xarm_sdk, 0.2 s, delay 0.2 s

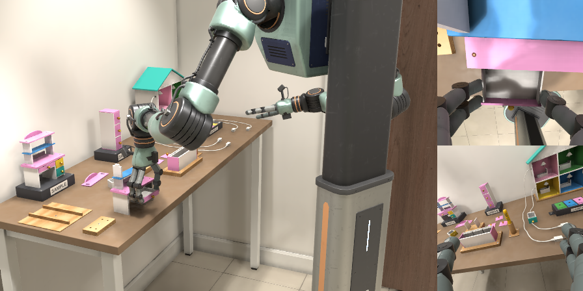R 529 -169 176, 73 64 -26, 57 -77 -28, 126, tips 0 -75 146, 12 74 147, -12 74 147. L 321 394 66, 0 0 -100, 43 -90 0, 69, tips 0 45 146, 12 -41 147, -12 -42 146. Base. Camera -977 1033 682, 78 -54 -31, -57 -82 -1
right.set_servo_cartesian([528.6, -169.2, 176.1, -132.8, -67.4, -8.2])
right.set_gripper_position(850)
right.move_thumb(0.0, -74.9, 145.6)
right.move_index(11.5, 73.6, 146.7)
right.move_middle(-11.5, 73.6, 146.7)
left.set_servo_cartesian([321.3, 394.2, 65.5, -180.0, 0.2, 25.4])
left.set_gripper_position(466)
left.move_thumb(0.0, 44.8, 145.5)
left.move_index(11.5, -40.6, 146.5)
left.move_middle(-11.5, -42.2, 146.5)
base.move(0.0, 0.0, 0.0)

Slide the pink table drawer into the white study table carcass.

right.set_servo_cartesian([528.1, -169.0, 176.5, -132.8, -67.6, -8.2])
left.set_servo_cartesian([330.0, 398.6, 65.5, -180.0, 0.1, 25.4])
left.set_gripper_position(365)
left.move_thumb(0.0, 31.3, 144.5)
left.move_index(11.5, -29.9, 145.5)
left.move_middle(-11.5, -31.5, 145.6)
base.move(0.1, 0.0, 0.0)
